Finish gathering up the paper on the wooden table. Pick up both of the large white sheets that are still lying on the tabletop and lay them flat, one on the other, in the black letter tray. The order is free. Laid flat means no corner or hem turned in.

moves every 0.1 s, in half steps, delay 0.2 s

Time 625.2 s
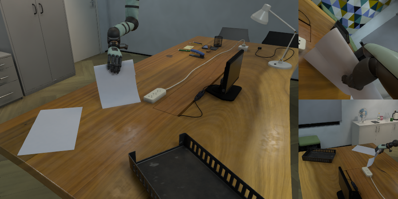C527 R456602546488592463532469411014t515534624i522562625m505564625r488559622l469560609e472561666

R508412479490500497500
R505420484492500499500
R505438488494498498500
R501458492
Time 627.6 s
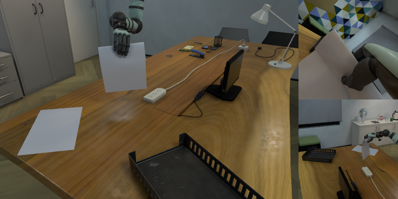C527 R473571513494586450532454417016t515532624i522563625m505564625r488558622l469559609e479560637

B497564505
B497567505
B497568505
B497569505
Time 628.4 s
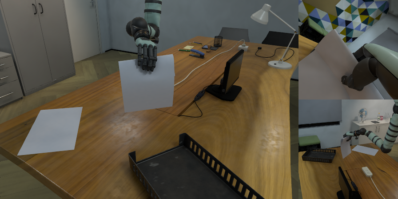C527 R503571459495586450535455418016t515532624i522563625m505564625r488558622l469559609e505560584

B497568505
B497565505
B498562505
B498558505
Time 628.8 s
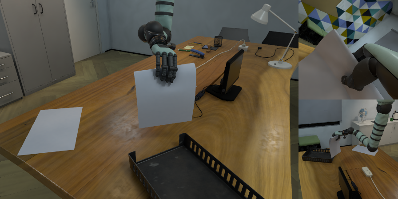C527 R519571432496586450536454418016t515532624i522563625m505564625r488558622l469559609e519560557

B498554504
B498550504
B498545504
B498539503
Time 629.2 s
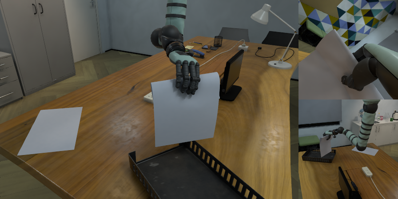C527 R533571409497587450537455419016t515532624i522563625m505564625r488558622l469559609e532560533

B499532502
B499526502
B499520502
B500514501
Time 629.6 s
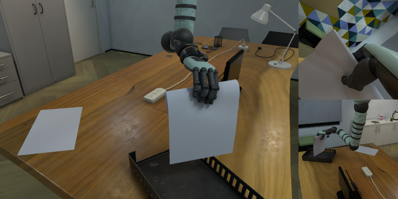C527 R542571395497587450538455419016t515532624i522563625m505564625r488558622l469559609e540560518

B500507500
hold
hold
hold
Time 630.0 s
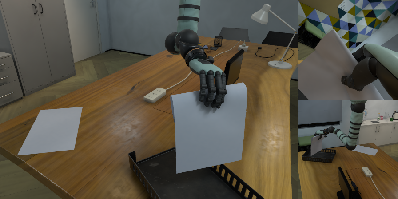C527 R545571390497587450538455419016t515532624i522563625m505564625r488558622l469559609e544560512

hold
hold
hold
hold
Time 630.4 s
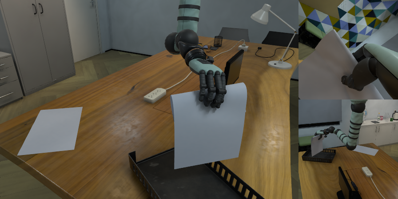C527 R545571390497587450538455419016t515532624i522563625m505564625r488558622l469559609e544560512

hold
R494500474500494500500
R486502447500488500500
R480500419500482502500
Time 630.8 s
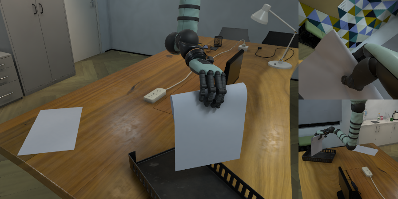C527 R545571390498587450538455420016t515532624i522563625m505564625r488558622l469559609e544560512

R485508409502480502500
R500520406500480500500
R521536414496484498500
R534546425496488496500
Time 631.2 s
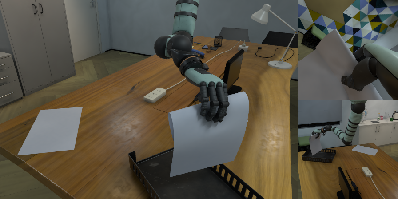C527 R542572372503587451549455425016t515532624i522563625m505564625r488558622l469559609e536553494

R537552435496492496500
R526558454
R515564481
R490556521
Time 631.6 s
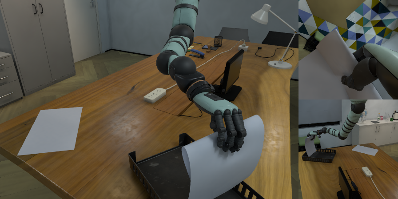C527 R549583355510585449554452431016t515532624i522563625m505564625r488558622l469559609e534544478

R468542557
R460542573
R462544571502502502500
R461552565506502506500
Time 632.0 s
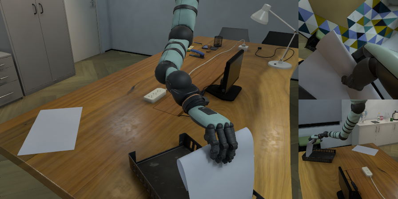C527 R545594362509585449554452431016t515532624i522563625m505564625r488558622l469559609e533545479

R463564565509502507500
R470572553511502509500
R479580540515502511500
R489582519519502513500
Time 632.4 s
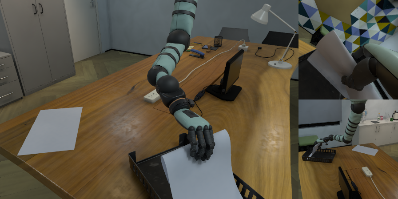C527 R537607377505588452555458428016t515532624i522563625m505564625r488558622l469559609e533552491

R497580508519502515500
R500562500515502513500
R502544500513502509500
R500524498
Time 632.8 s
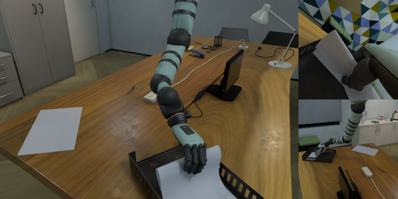C527 R535624381496593464557473423016t515532624i522563625m505564625r488558622l469559609e533551490

hold
hold
hold
hold
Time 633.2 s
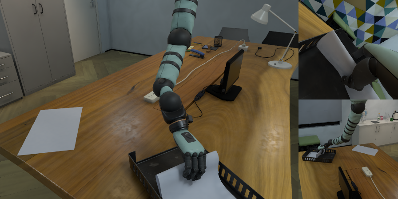C527 R534629381493595468557478421016t515532624i522563625m505564625r488558622l469559609e533549487

Rt500499501i500501500
Rt500495501i500505500m500504501r499506501l499506501
Rt500486501i501513501m500512501r499516501l498511501
Rt500482500i502517500m500515500r498520500l496517501
Rt500485500m500513500r499513499l497513500
Rr499510499l498510499
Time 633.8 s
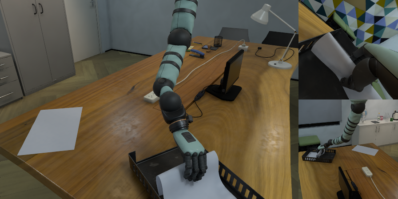C527 R534629381493595468557478421033t515523625i523572626m505572626r487569623l468567610e533549487

Rm500503500l499507499
hold
hold
hold
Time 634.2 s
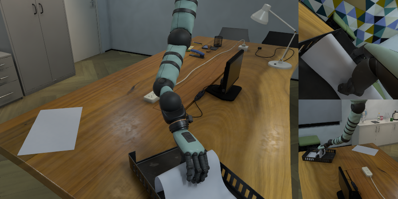C527 R534629381493595468557478421054t515512625i524581625m505582626r486582622l465581610e533549487

R500496500t500499500i500501500m500501500r500501500l500501500
R496478500498506498500t500496500i500505500m500505500r500505500l499504500
R492456501494512496500t500499500i500501500m500501500r500501500l500501500
R488434503489516493500t500497500i500504500m500503500r500503500l499503500
R486420505485516491500i500502500
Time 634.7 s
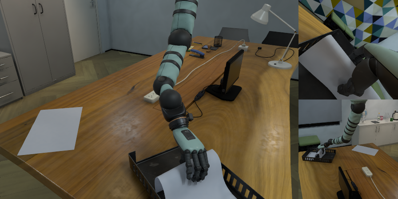C527 R534625381493594467555476420059t515510625i524584625m505585626r486585622l464585610e534550489

R489418507483510489500t500494500i501506500m500506500r499506500
R493426509481504489500t500498500i500502500m500502500r500502500
R494442506483500491500t500496500i500504500m500504500r500504500l499503499
R498462506489498493500t500494500i501506500m500506500r499506500l499506498
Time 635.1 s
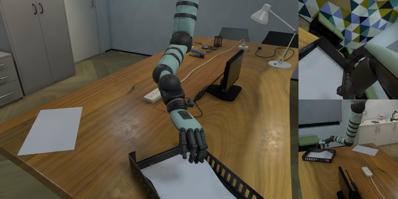C527 R531608382496590457545463419067t515506625i524588626m505588626r486588622l463587610e537556499

R498480502494500496500t500490500i501509500m500509500r499509500l498508497
R500494500t500489500i501510500m500510500r499509500l498508497
Rt500489498m500511499r499508500l498508496
Rt500490497i501509498m500511499r499510499l499507496
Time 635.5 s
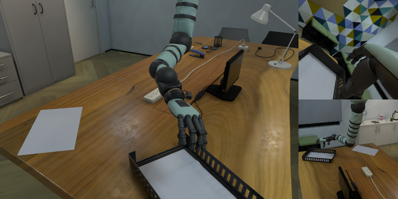C527 R531601383499587451543456421083t515497625i525596626m505596626r485596622l462594607e537557503

Rt500490496i501510496m500511497r499512497l498510494
Rt500488494i501512494m500511495r499512495l497513492
Rt500490495i501510494m500509494r499509495
Rm500506496r499506496
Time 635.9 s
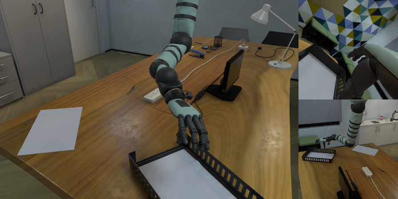C527 R531601383499587451543456421096t515485622i526608623m505610624r484609620l460602603e537557503

Rl499503497
Rl499502498 B501498499
Rl499503498 B505494497
B510487494
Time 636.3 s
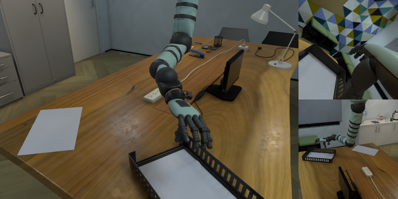C527 R531601383499587451543456421096t515477617i527616618m505617619r483617615l459610598e537557503

B514480491
B519474488
B523468485
Rl500499500 B527463482
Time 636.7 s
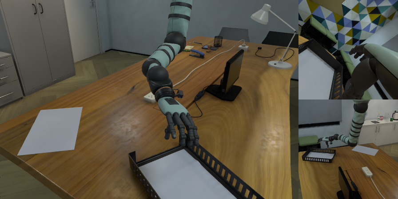C527 R521601387498587451542456421096t515477617i527616618m505617619r483617615l458613596e531557507

B530458480
R498500500 B534454478
B536450476
Rl500500501 B538447475
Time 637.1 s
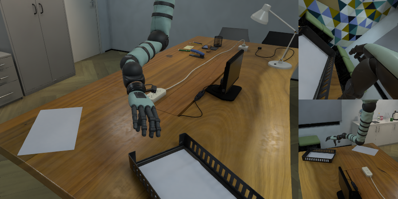C527 R494601399495587451537456418096t515477617i527616618m505617619r483617615l458612596e512557517

B539445474
B539444473
B540444473
B540445474
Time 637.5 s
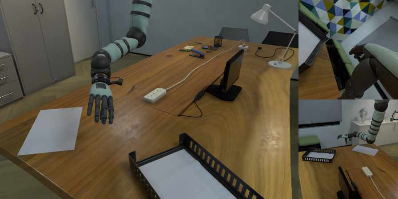C527 R457601418492587452531456416096t515477617i527616618m505617619r483617615l458612596e485557533

Rl500500499 B539446474
B537448475
Rl500501499 B535450477
B533454478
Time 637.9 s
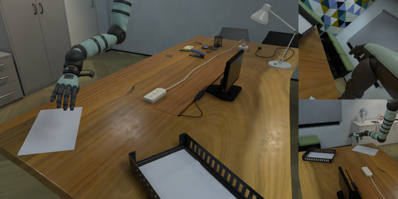C527 R422601440488587452524456413096t515477617i527616618m505617619r483617615l458611597e459557553

B530459480
B526464483
B522470486
B518476488
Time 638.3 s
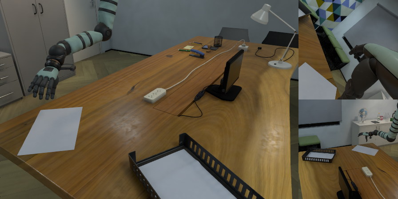C527 R395601460485587453518456412096t515477617i527616618m505617619r483617615l459610598e438557571

B513482491
B509488494
hold
hold
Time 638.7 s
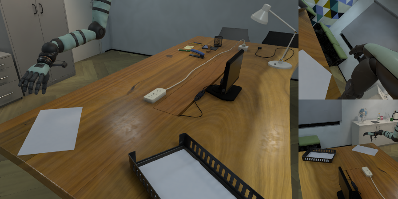C527 R381601471483587454515456411096t515477617i527616618m505617619r483617615l459610598e428557582

hold
hold
hold
hold
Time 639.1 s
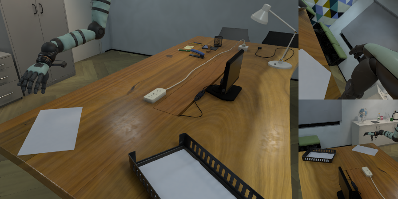C527 R381601471483587454515456411096t515477617i527616618m505617619r483617615l459610598e427557583

R504510522500498496500
R508520548501496490500
R510530569501494484500
R512536579501492482500
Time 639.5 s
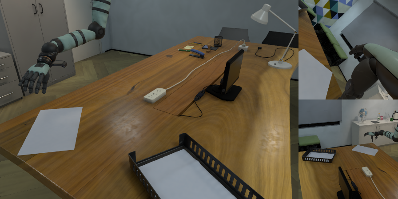C527 R382602475485587454515456412096t515477617i527616618m505617619r483617615l458610598e427557584

R515548583505490482500
R516558575513490481500
R513568541523494488500
R513574509530496496500
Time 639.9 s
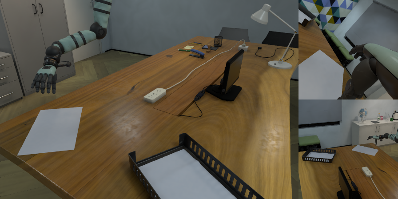C527 R385612492500589455514456411096t515477617i527616618m505617619r483617615l458610598e428558590

R511572483532498499500
R504564472532500503500
R504554472529500506500
R504546478525500506500
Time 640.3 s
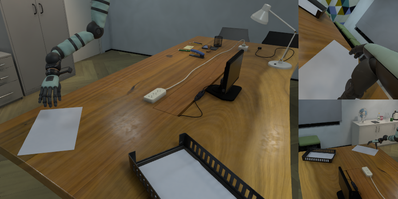C527 R388628494504597476515476404096t515477617i527616618m505617619r483617615l458610598e424557587

R503542484520500504500
R503536486516500503500
R501530492512500503500
R502524496508500503500
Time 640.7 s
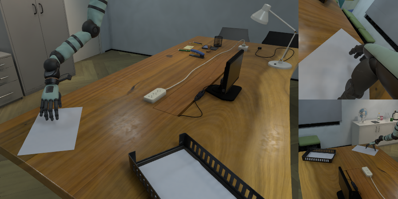C527 R388638490501600494516493401096t515477617i527616618m505617619r483617615l458610598e420554578

R500520498
R500516500
R498508500
R500506502
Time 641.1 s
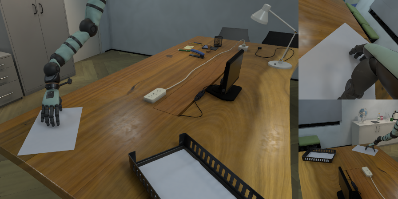C527 R389643489500600499516499401096t515476617i527616618m505617619r483617615l458610598e418552573

hold
Rt499501500
Rt499502500i500498501m500499501r500499501l500499500
Ri500499500m500501500r500496503l500498501
Rt499508503i500496502m500497501r501494504l501497502
Rt499515505i500492503m500494502r501494503
